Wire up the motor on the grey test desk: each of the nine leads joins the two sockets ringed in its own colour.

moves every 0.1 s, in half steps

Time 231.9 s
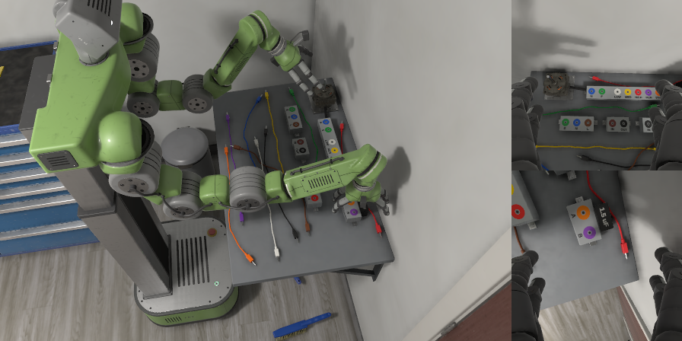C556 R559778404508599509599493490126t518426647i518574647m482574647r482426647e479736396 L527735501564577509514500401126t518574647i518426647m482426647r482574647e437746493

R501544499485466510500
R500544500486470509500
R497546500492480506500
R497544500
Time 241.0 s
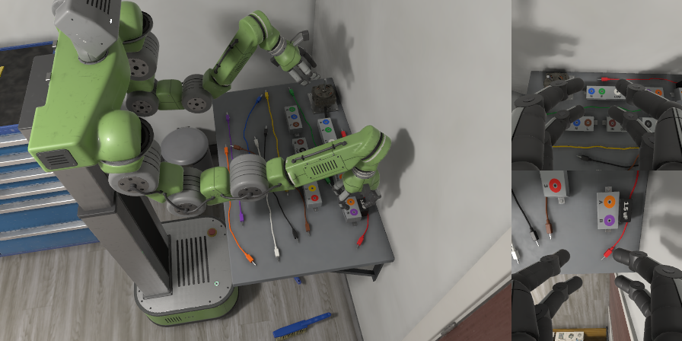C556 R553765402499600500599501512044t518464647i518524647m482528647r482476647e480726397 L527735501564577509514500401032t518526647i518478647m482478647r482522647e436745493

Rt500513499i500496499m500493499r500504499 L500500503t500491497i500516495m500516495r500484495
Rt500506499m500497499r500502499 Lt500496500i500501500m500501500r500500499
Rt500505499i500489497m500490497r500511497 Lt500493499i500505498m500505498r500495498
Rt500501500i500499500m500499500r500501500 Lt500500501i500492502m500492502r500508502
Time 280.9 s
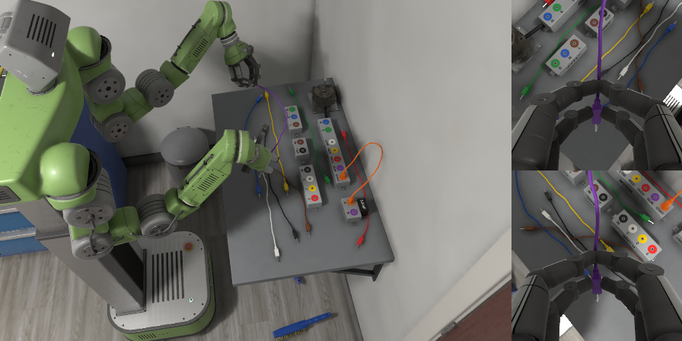C556 R491762435527587542585500447000t518494643i518504643m482510645r482488645e416753386 L479762520537587466433500426000t518507644i518497642m482490645r482512645e403741497

B501501500
hold
B502501500
B504502500
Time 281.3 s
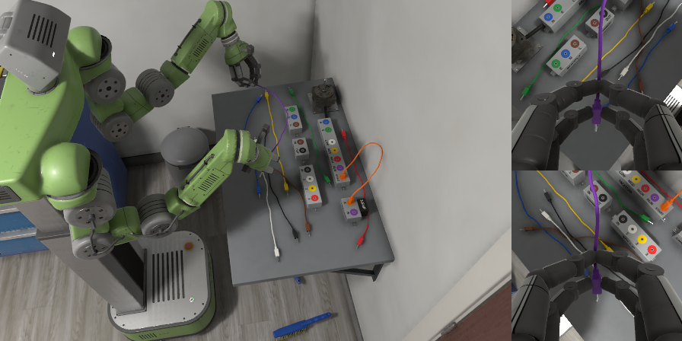C556 R491762435527586542585500447000t518494643i518504643m482510645r482488645e416753387 L480762520537587466433500426000t518507644i518497642m482490645r482512645e403741497

B505503500
B506503500
B508503500
Ri500477486 B509503500
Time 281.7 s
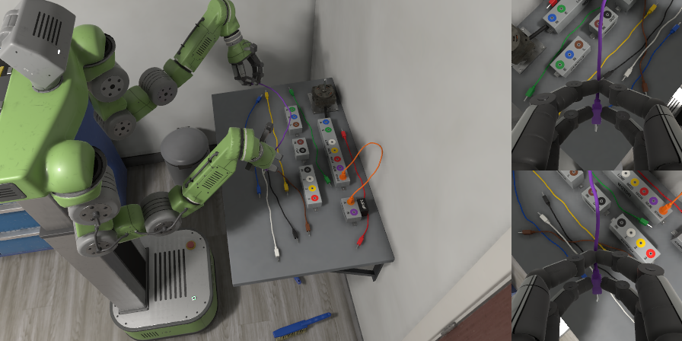C556 R494762437527587542585500447000t518494643i518504643m482510645r482488645e419753388 L482762522537587466433500426000t518507644i518497642m482490645r482512645e406741499

B509504500
B509504500
B509504500
Rt500515492 B509504500
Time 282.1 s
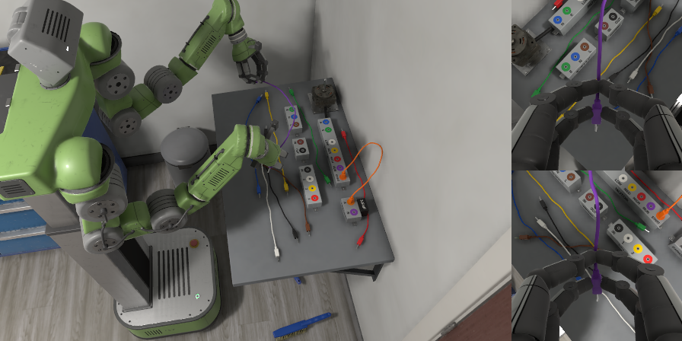C556 R498762439527586542585500447000t518494643i518505643m482510645r482488645e422753390 L486762524537587466433500426000t518507644i518497642m482490645r482512645e409741501

B509504500
B508504500
B507504500
Rt500515492 B506503500
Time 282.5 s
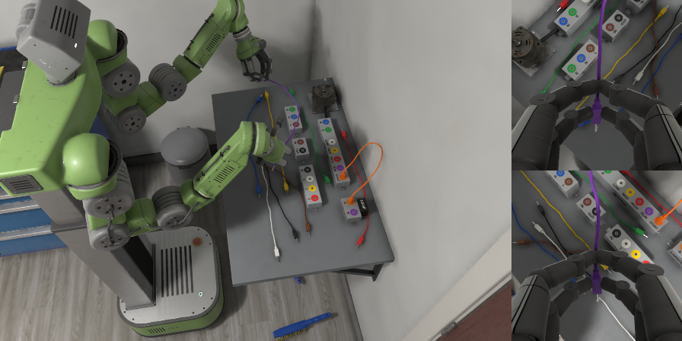C556 R501762442527587542585500447000t518494643i518505643m482510645r482488645e426753393 L490762526537587466433500426000t518507644i518496642m482490645r482512645e413741503

B505502500
B504502501
Rm500470483 B503501500
Rr500531483
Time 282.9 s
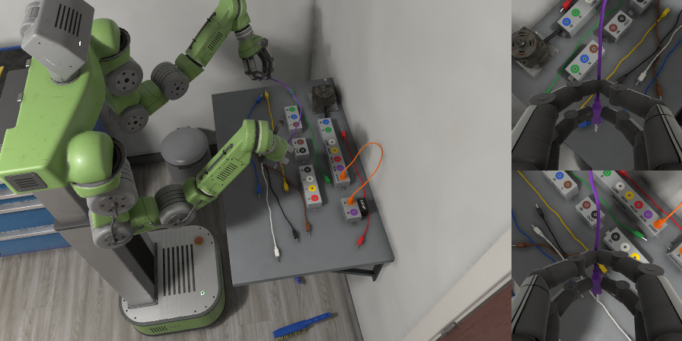C556 R502762443527587542585500447000t518494643i518505643m482510645r482488645e427753394 L491762527537587466433500426000t518507644i518496642m482490645r482512645e414741504

hold
Rt500515492i500476485 B502501500
B504502500
B505503500
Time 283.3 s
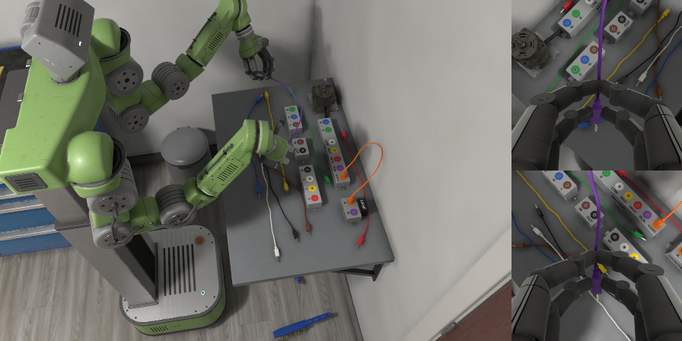C556 R503761443527586543585500447000t518494643i518505643m482511645r482489645e428753394 L492761527537587467433500426000t518507644i518496642m482490645r482512645e415741505

B506503501
Rt500516492 B507503501
B508503500
Rt500516491 B509504499
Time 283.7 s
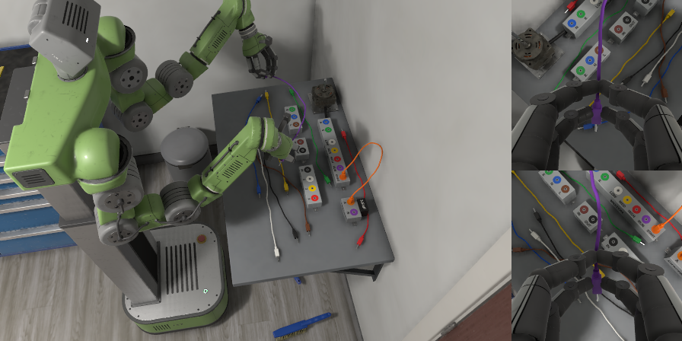C556 R506762445527587542585500447000t518495644i518505644m482511645r482489645e431753396 L495762529537587466433500426000t518507644i518496642m482490645r482512645e418741506

Rm500469483 B509504500
Ri500475484 B509504500
B509504500
Rm500469482r500532482 B509504500
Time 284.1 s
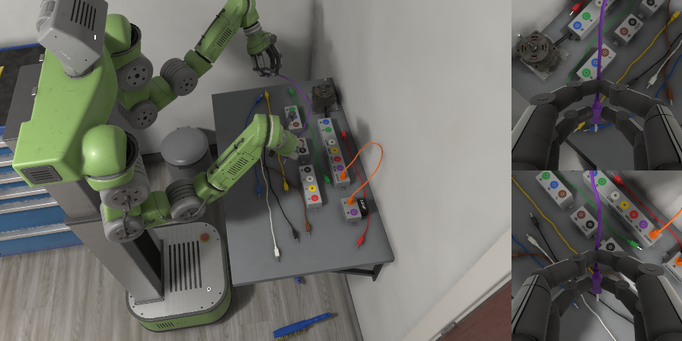C556 R510762447527586542585500447000t518495644i518505644m482510645r482489645e435753398 L498762532537587466433500426000t518507644i518496642m482490645r482512645e422741509

Ri500474484 B509504500
B508504500
B507503500
B505503500
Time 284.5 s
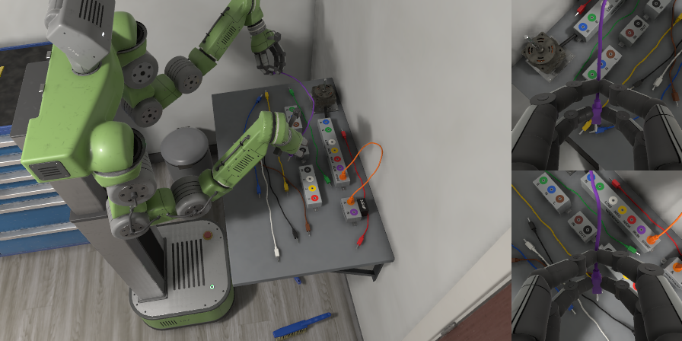C556 R513762449527587542585500447000t518495644i518505644m482510645r482489645e438753400 L502762534537587466433500426000t518507644i518496642m482490645r482512645e425741511

B504502500
B503501500
hold
B501501500
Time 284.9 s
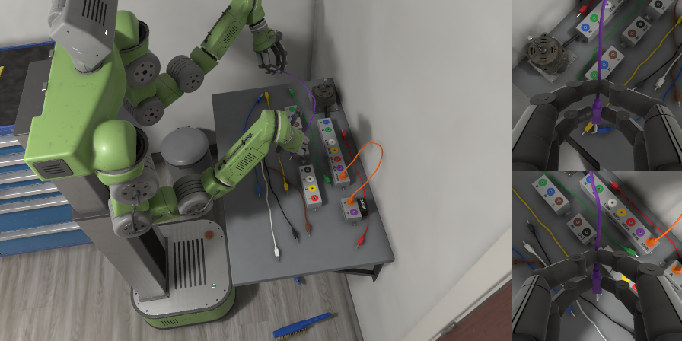C556 R514762450527587542585500447000t518495644i518505644m482510645r482489645e439753401 L503762535537587466433500426000t518507644i518496642m482490645r482512645e426741511

B503502500
B506503500
B507503500
B507503500
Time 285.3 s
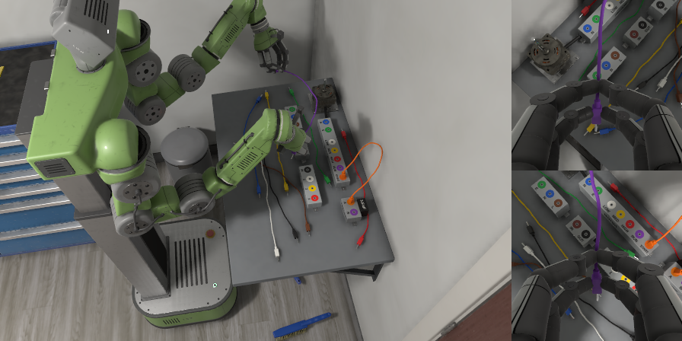C556 R516762451527586542585500447000t518495644i518505644m482510645r482489645e441753402 L504762536537587467433500426000t518507644i518496642m482490645r482512645e428741513

B506502500
hold
hold
hold
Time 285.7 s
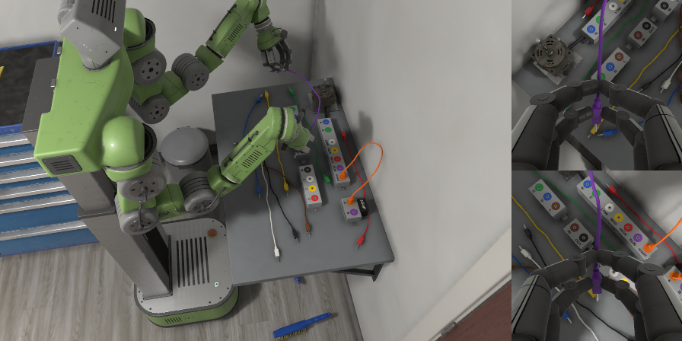C556 R518762452527587542585500447000t518495644i518505644m482510645r482489645e442753403 L506762537537587466433500426000t518507644i518496642m482490645r482512645e429741513

hold
hold
hold
hold
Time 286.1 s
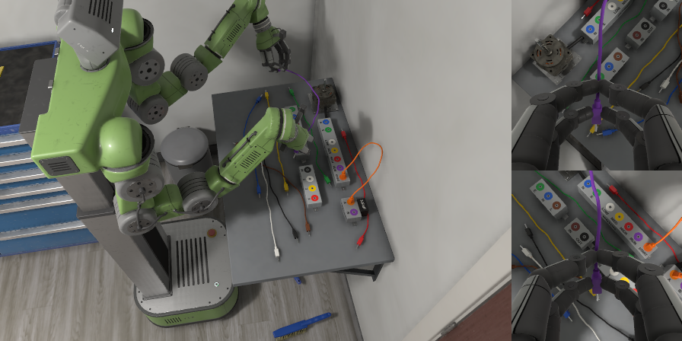C556 R517762452527586542585500447000t518495644i518505644m482510645r482489645e442753403 L506762536537587467433500426000t518507644i518496642m482490645r482512645e429741513

hold
hold
R498498484503502497500 L500496489499500499500
R506498467505504494500 L508498474498498496500
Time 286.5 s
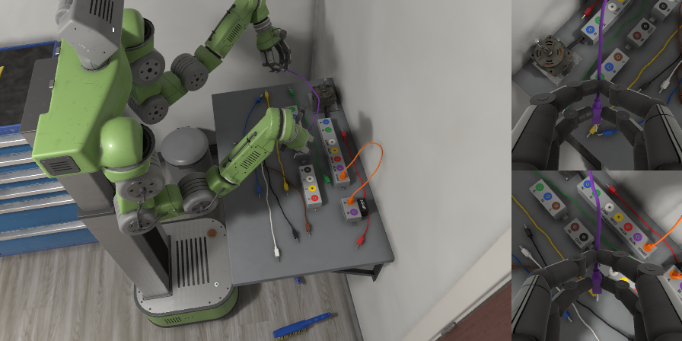C556 R518762451528586543584499446000t518495644i518505644m482510645r482489645e442753402 L506762536537586466433500426000t518507644i518496642m482490645r482512645e429741513

R515500437511508488500 L521500451494496489500
R524498410519512482500 L532500428487494482500
R529498396523516478500 L536500415484492476500
R536500394525518477500 L537500408482492475500
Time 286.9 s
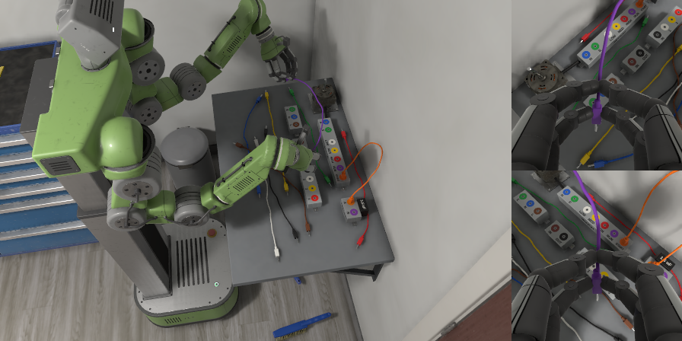C556 R523761434541576550579497439000t518495644i518505644m482510645r482489645e436760395 L513762522548579462436501423000t518507644i518496642m482490645r482512645e426749508

R546502401526518475500 L537502408482492475500
R558504409525518474500 L540502411482492475500
R574506430523518475500 L541504412482492475500
R589510455523518475500 L541504410482494475500
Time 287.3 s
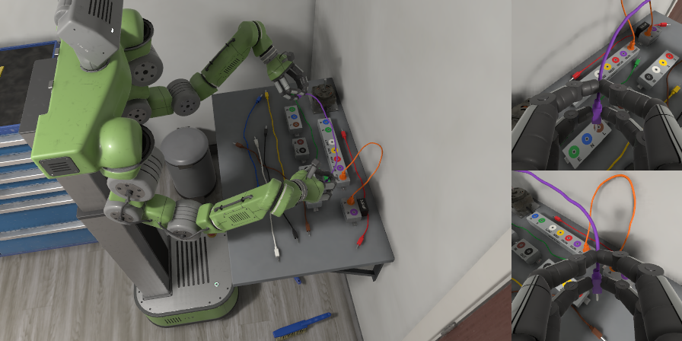C556 R537761415560556556570496429000t518495644i518505644m482510645r482489645e434767389 L522762502564563456442502419000t518507644i518496642m482490645r482512645e421758500

R594518482525518474500 L540504408482492475500
R592530501525518474500 L538504410482492475500
R575556510526518475500 L538504410482492472500
R554578510525518477500 L538504410482492472500
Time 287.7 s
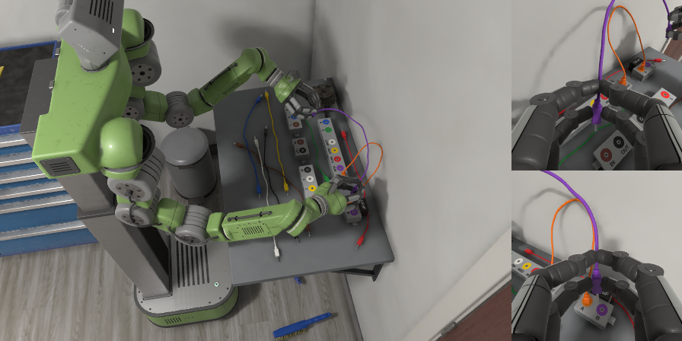C556 R557768413576533556560499420000t518495644i518505644m482510645r482489645e437774389 L532763482576545453447502415000t518507644i518496642m482490645r482512645e416766494

R530584506515512484500 L538504410482492475500
R511574505 L538504413482492475500
R503554506 L532504428485494478500
R500530506 L521504448490496485500
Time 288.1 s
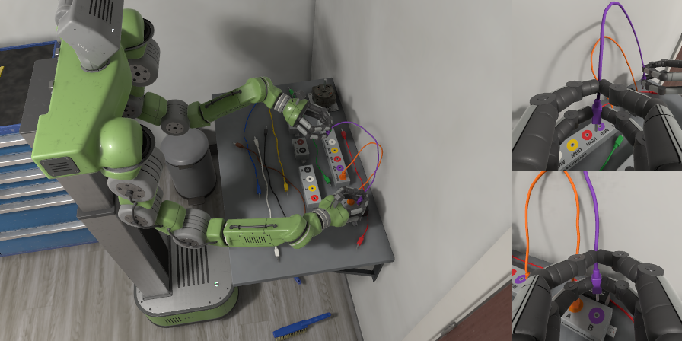C556 R561783413581524554556500417000t518495644i518505644m482510645r482489645e435779390 L541763464585525453452501412000t518507644i518496642m482490645r482512645e414771491

R499514504 L509502473494498492500
hold
hold
hold
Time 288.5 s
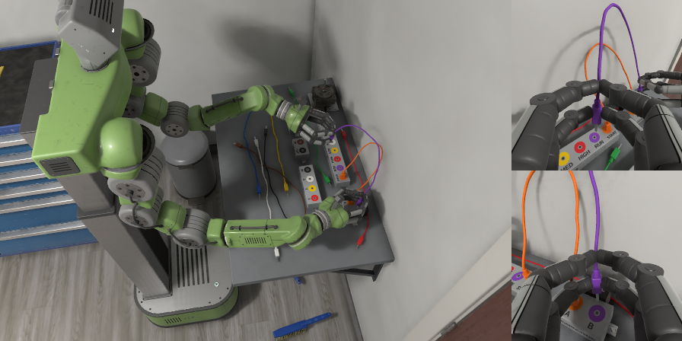C556 R561785414581524554556500417000t518495644i518505644m482510645r482489645e435779390 L542763461586521454453500412000t518507644i518496642m482490645r482512645e414772490

R497498500
hold
L499500501
L500500503
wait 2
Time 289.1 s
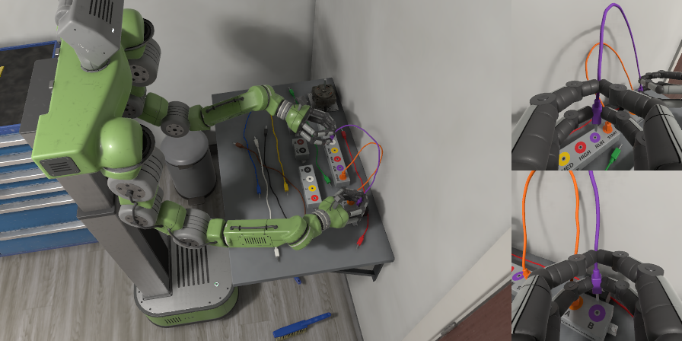C556 R561785414580524554556500417000t518495644i518505644m482510645r482489645e435779390 L542763461586521454453500412000t518507644i518496642m482490645r482512645e414772490

L497498500
hold
R496506499
R491518497
R489524498
R493522499
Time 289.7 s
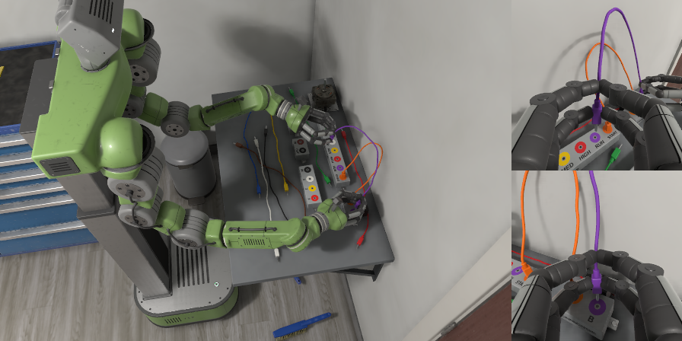C556 R560789413580524554556500417000t518495644i518505644m482510645r482489645e434780390 L542763461586521454453500412000t518507644i518496642m482490645r482512645e414772490

R496516499
R497510500
R497508500
R497506500
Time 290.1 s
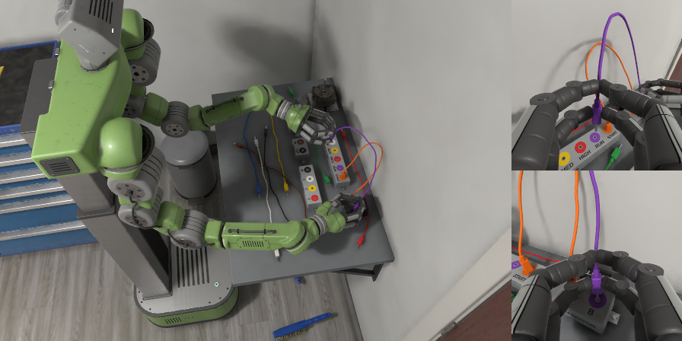C556 R560791413580524554556500417000t518495644i518505644m482510645r482489645e433781390 L542763461586521454453500412000t518507644i518496642m482490645r482512645e414772490

R494504497
R487502493
R486502492
hold
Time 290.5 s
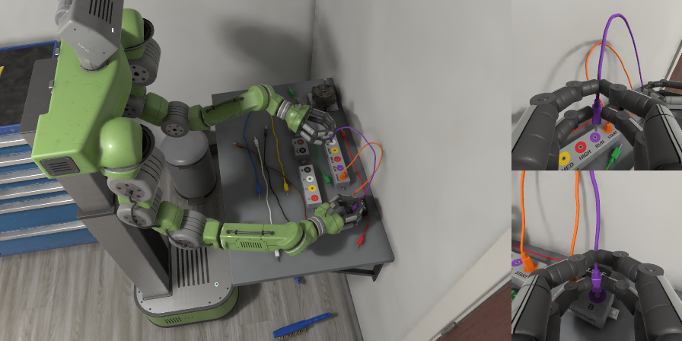C556 R558792412581524554556500417000t518495644i518505644m482511645r482489646e432781390 L542764461586521454453500412000t518507644i518496642m482490645r482512645e414772490

R494502497
hold
hold
hold
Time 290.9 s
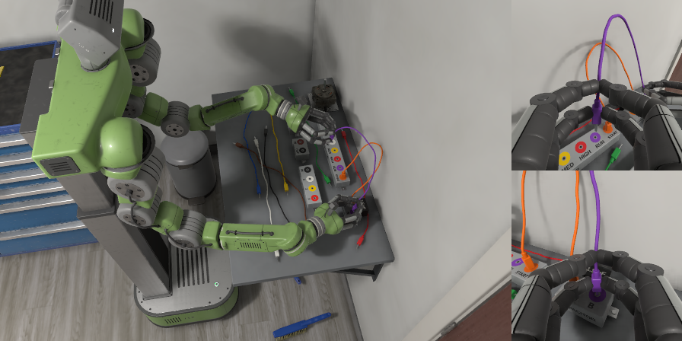C556 R558792412581524554556500417000t518495644i518505644m482511645r482489646e431781390 L542763461586521454453500412000t518507644i518496642m482490645r482512645e414772490

R496514499
R496526499
R496534499
R496534499
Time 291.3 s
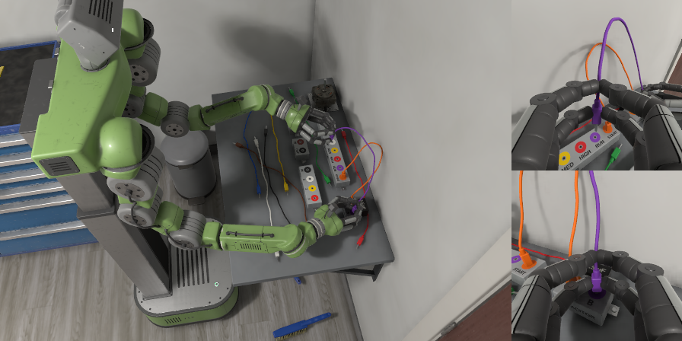C556 R558794412581523554556500417000t518495644i518505644m482510645r482489646e432782390 L542763461586521454453500412000t518507644i518496642m482490645r482512645e414772490

R494536497
R496532499t500516491
hold
hold
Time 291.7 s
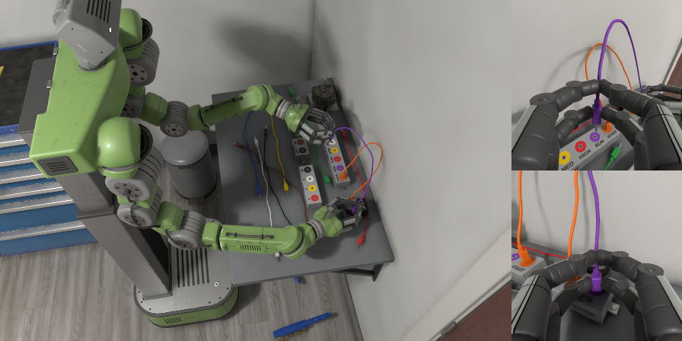C556 R558795412581522554556500417000t518495644i518505644m482510645r482488646e432782390 L542763461586520454453500412000t518507644i518496642m482490645r482512645e414772490

R496512499
R496496499
R496494499
hold
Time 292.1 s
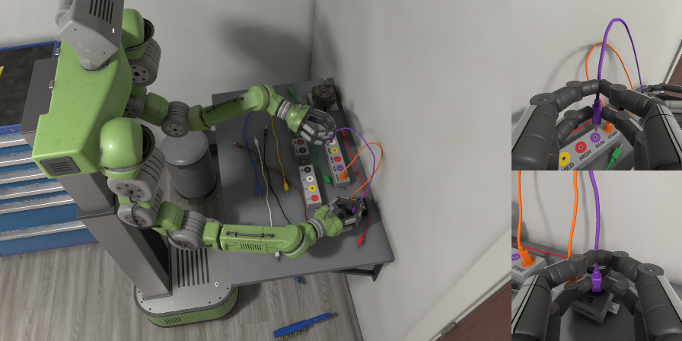C556 R558795412581524554556500417000t518495644i518505644m482510646r482488646e431782390 L543764461586521454453500412000t518507644i518496642m482490645r482512645e414772490

hold
hold
hold
Rm500468481
Rm500469482 L496498499
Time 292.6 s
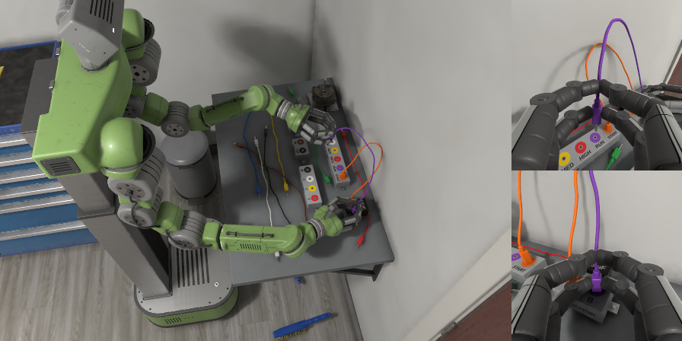C556 R558795412581524554556500417000t518495644i518505644m482511646r482489646e431782390 L542763461586521454453500412000t518507644i518496642m482490645r482512645e414772490

R496498499t500510495i500483490m500477488r500524488 L481496491
Rt500497500i500499498m500494496r500507496 L468492478
Rt500488502i500511502m500506500r500495500 L462490462
Rt500486503i500514503m500507501r500493501 L473490453
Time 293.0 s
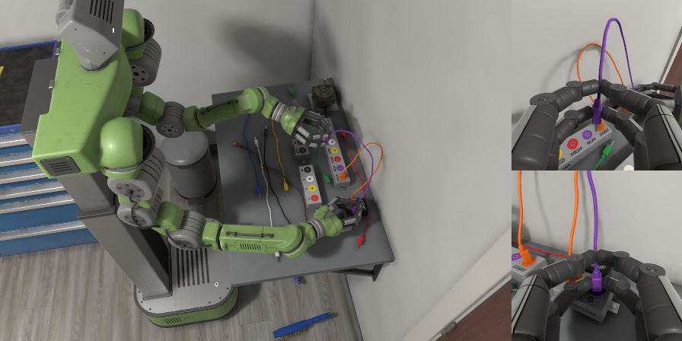C556 R558795412581524554556500417000t518492644i518507644m482513646r482487646e431782390 L537762457586521454453500412000t518507644i518496642m482490645r482512645e409772490

Rt500486503i500513503m500507501r500493501 L526500469
Rt500489503i500506502m500504501 L578518496
R497494500t500496501r500499500 L588548511
R490488493t500502500 L570574513
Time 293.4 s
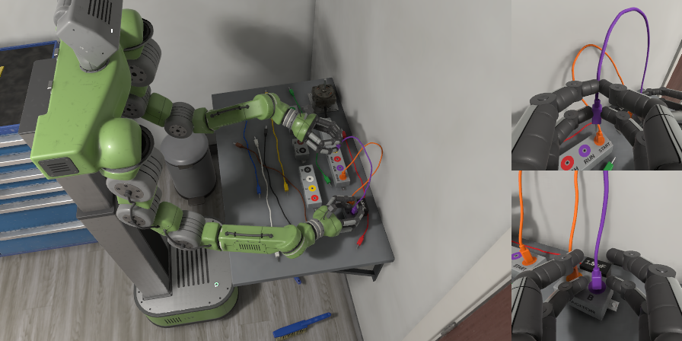C556 R557794411580524554556500417025t518478647i518519647m482519647r482481647e431781390 L549767453586521453452500412000t518507644i518496642m482490645r482512645e420772489

R471472484i500499500 L540582510
R458456477500502500500t500501500i500501500m500502500r500499500 L514574505500498500500
R455448477497506509500 L503556503
R460448481493512519500 L499536501
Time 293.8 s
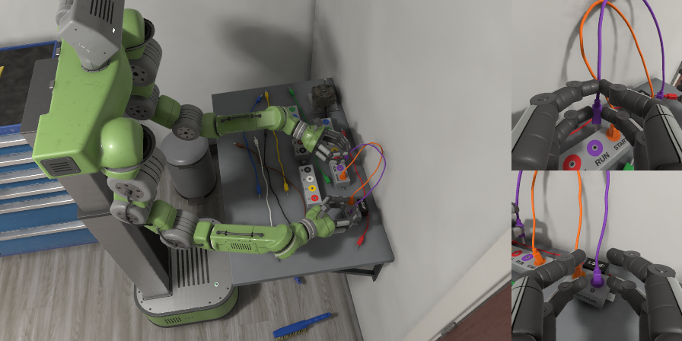C556 R550787407581527552554501416023t518480647i518519647m482520647r482481647e425780390 L555782454586521454453500412000t518507644i518496642m482490645r482512645e424775489

R468452487489518526500 L499520501
R474456489488520530500
R477456489488522530500
R477454489488522530500
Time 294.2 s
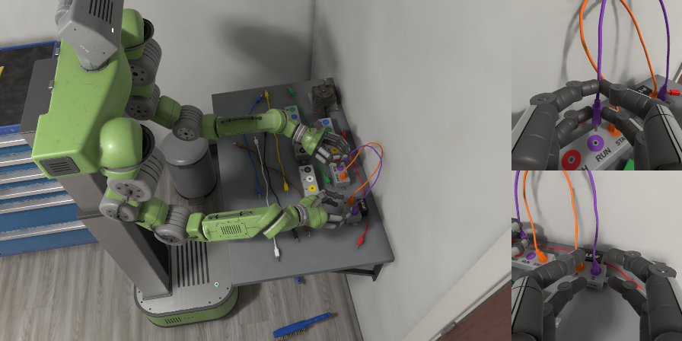C556 R544777404580547537540504409024t518480647i518520647m482520647r482480647e423774391 L555785454586521454453500412000t518507644i518496642m482490645r482512645e424776489

R474454489488522530500
R474456489490522531500
R477456489490522531500
R478458491488520530500
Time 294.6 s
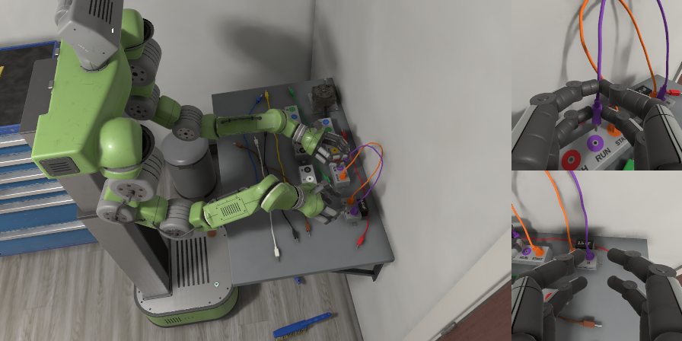C556 R539768401571567520524503403024t518480647i518520647m482520647r482480647e428766392 L555785454586521454453500412000t518507644i518496642m482490645r482512645e424776489

R480462492488518527500
R483470492492514523500e538468506
R489482495496508513500
hold
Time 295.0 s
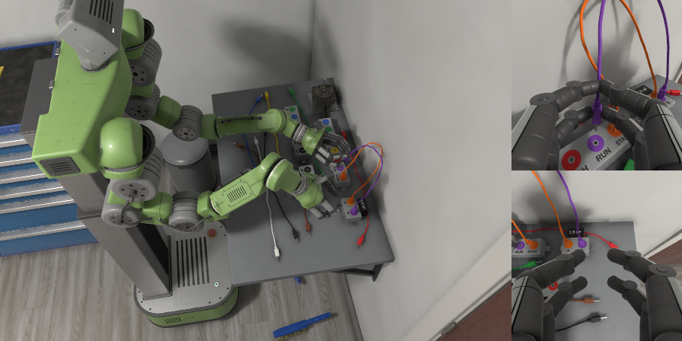C556 R536763399561578509513500401024t518480647i518520647m482520647r482480647e435759393 L555785454586521454453500412000t518507644i518496642m482490645r482512645e424776489

hold
hold
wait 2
R497498503
hold
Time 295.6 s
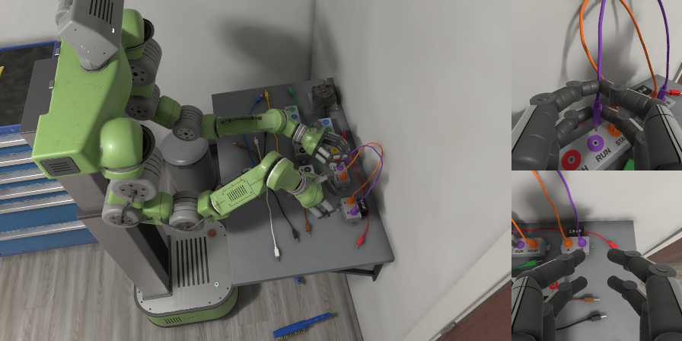C556 R536763399561579509514500401024t518480647i518520647m482520647r482480647e435759393 L555785454586521454453500412000t518507644i518496642m482490645r482512645e424776489

hold
hold
L494512503
R499500501 L492526506
L493526504
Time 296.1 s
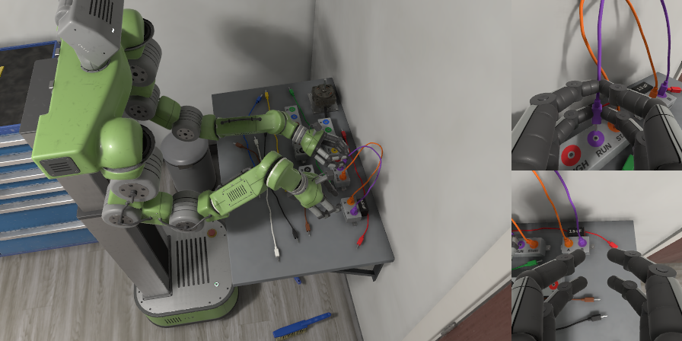C556 R536763399561579509514500401024t518480647i518520647m482520647r482480647e435759393 L554788455586521454453500412000t518507644i518496642m482490645r482512645e423777489

L497518503
L499512501
L496512502
L494512500
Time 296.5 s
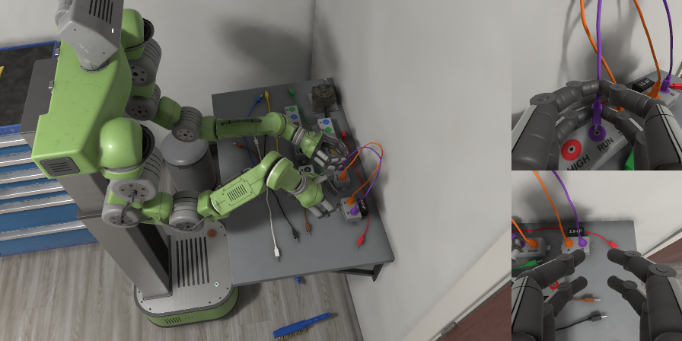C556 R536763399561579509514500401024t518480647i518520647m482520647r482480647e435759393 L554790455587520454453500412000t518507644i518496642m482490645r482512645e423778489

L493512502
L489512506
L483512509
L486512506
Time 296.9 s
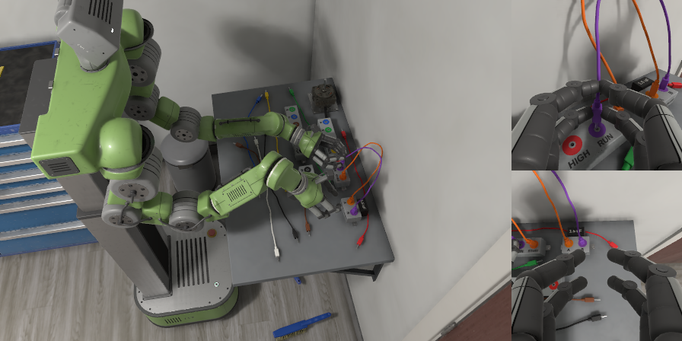C556 R536763399561579509514500401024t518480647i518520647m482520647r482480647e435759393 L553790456587520454453500412000t518507644i518496642m482490645r482512645e421778489

hold
hold
L496516502
L497520500
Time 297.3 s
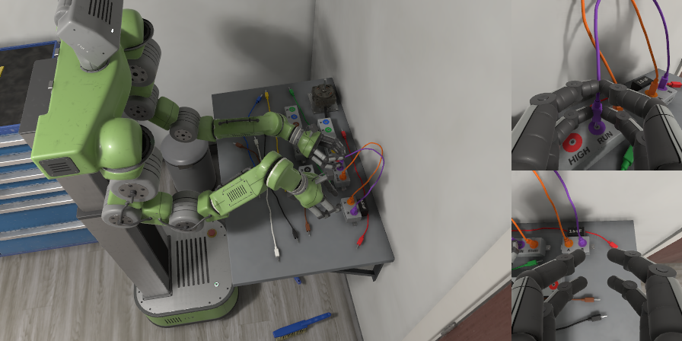C556 R536763399561579509514500401024t518480647i518520647m482520647r482480647e435759393 L552790456587519454453500412000t518507644i518496642m482490645r482512645e421779489

hold
hold
hold
L496506502
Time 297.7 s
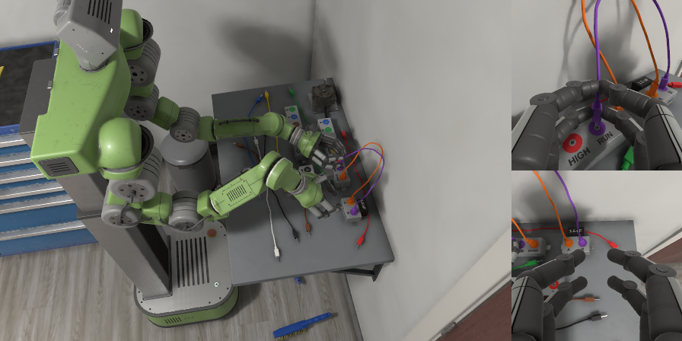C556 R535763399561579509514500401024t518480647i518520647m482520647r482480647e435759393 L552790456587519454453500412000t518507644i518496642m482490645r482512645e421779489

L497492500
L508476494
L518464490
L511472491
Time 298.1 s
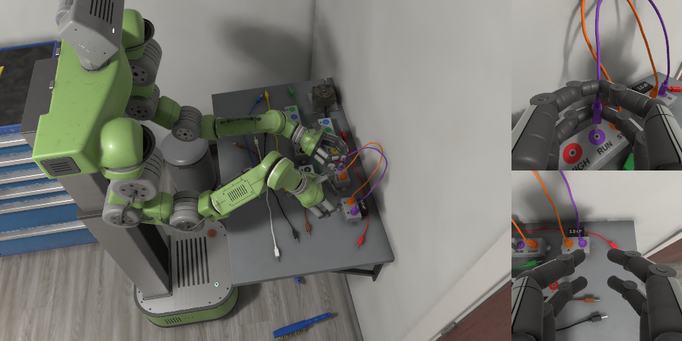C556 R536763399561579509514500401024t518480647i518520647m482520647r482480647e435759393 L555786455586521454453500412000t518507644i518496642m482490645r482512645e423777489

hold
L497496500
hold
hold
hold
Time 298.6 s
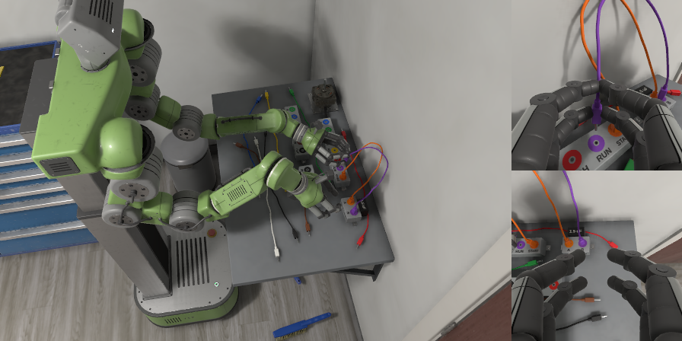C556 R536763399561579509514500401024t518480647i518520647m482520647r482480647e435759393 L555785455586521454453500412000t518507644i518496642m482490645r482512645e424776489

L493512502
L487524505
L490524505
R497498500 L496518502
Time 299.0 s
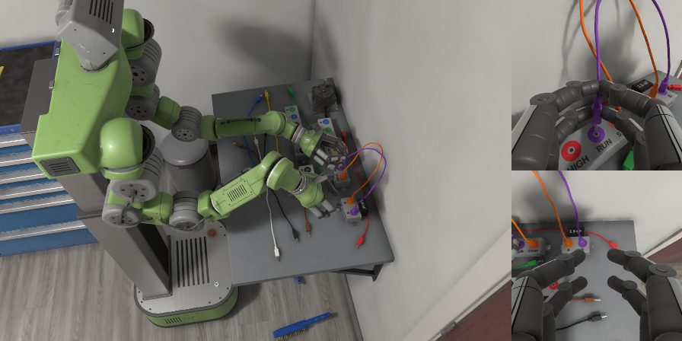C556 R536763399561579509514500401024t518480647i518520647m482520647r482480647e435759393 L554789455586521454453500412000t518507644i518496642m482490645r482512645e422778489

L497512500
L497510500
L496510502
L496504502
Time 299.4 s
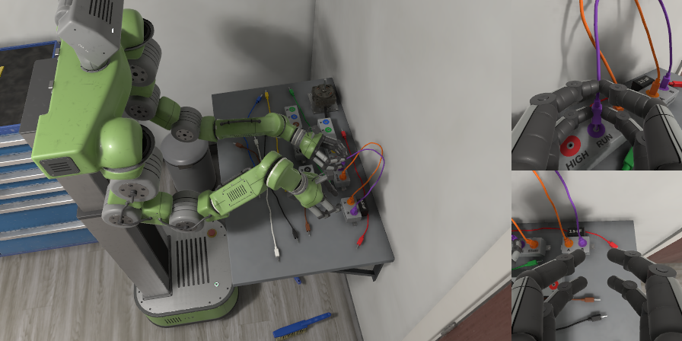C556 R536763399561579509514500401024t518480647i518520647m482520647r482480647e435759393 L553791455586521454453500412000t518507644i518496642m482490645r482512645e422778489

L490504505
L485502508
hold
hold
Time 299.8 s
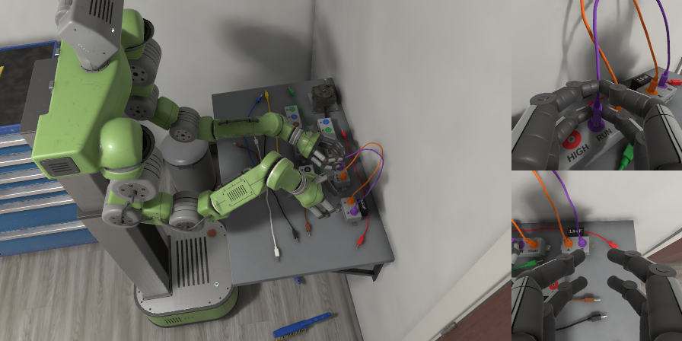C556 R536763399561579509514500401024t518480647i518520647m482520647r482480647e435759393 L552791456586521454453500412000t518507644i518496642m482490645r482512645e421779489

L494502503
hold
hold
L496514502
